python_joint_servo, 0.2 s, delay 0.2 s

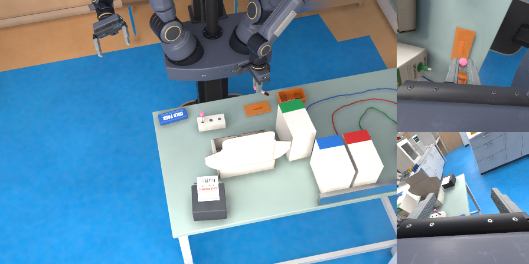R joints 70 -19 -37 131 59 90 63, 186 -415 322, 96 7 -28, -3 -94 -34, 110. L joints 13 28 43 127 128 -51 -12, 344 111 131, 8 -1 -100, -98 -20 -8, 14. Torso joints 578. Base. Camera 1555 -245 1659, -57 5 -82, 17 98 -6
right.servo_j([1.219, -0.329, -0.651, 2.283, 1.024, 1.575, 1.106])
right.gripper.move(0.110)
left.servo_j([0.234, 0.485, 0.752, 2.212, 2.233, -0.898, -0.204])
left.gripper.move(0.014)
torso.move(0.578)
base.move(0.000, 0.000, 0.000)

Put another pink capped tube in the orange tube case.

left.servo_j([0.209, 0.544, 0.586, 2.281, 2.017, -1.093, -0.264])
left.gripper.move(0.009)
